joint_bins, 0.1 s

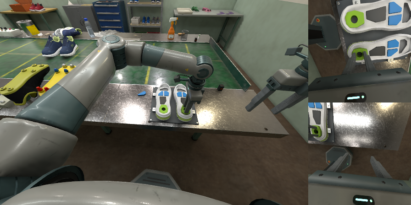R joints -44 110 58 125 -72 91 -129, 439 -392 207, 0 0 -100, 0 -100 0, 88. L joints 95 1 -96 96 -86 83 9, 509 -123 74, 1 0 -100, 100 7 1, 30. Torso joints 708. Base. Head 8 49. Camera 129 9 544, 64 9 -76, 14 -99 0

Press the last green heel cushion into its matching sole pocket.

128 128 128 127 128 128 128 175 126 128 127 127 127 127 127 60 128 128 128 128 128 128
